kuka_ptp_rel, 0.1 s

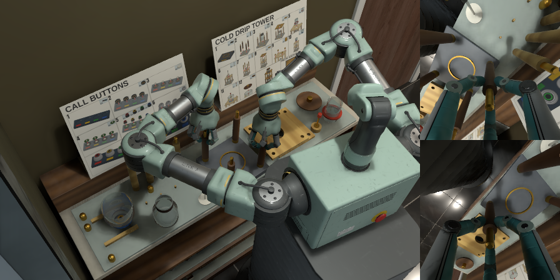R joints 106 6 -106 115 -105 84 -122, 356 40 166, 0 0 -100, 92 40 0, 18, tips 0 -17 145, 14 8 145, -15 9 145. L joints 90 45 -89 112 -126 111 110, 460 209 162, 0 0 -100, 20 98 0, 19, tips 0 17 145, 15 -10 145, -15 -8 145. Torso joints 331. Base. Camera -392 571 1345, 56 -25 -79, -41 -91 0

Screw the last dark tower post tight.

R: PTP_REL {A1 -0.73, A2 0.19, A3 0.81, A4 0.02, A5 -0.86, A6 1.28, A7 12.04}
R: GRIP(3.9)
R: SET_index({index_x -1.6, index_y -1.0, index_z -1.5})
R: SET_middle({middle_x 1.5, middle_y -1.0, middle_z -1.5})
L: PTP_REL {A1 1.48, A2 -0.15, A3 -2.04, A4 -0.09, A5 1.47, A6 -1.79, A7 -11.46}
L: GRIP(3.9)
L: SET_thumb({thumb_x 0.0, thumb_y -1.2, thumb_z -1.1})
L: SET_index({index_x -0.3, index_y 1.1, index_z -0.9})
L: SET_middle({middle_x 1.4, middle_y -0.3, middle_z -1.3})
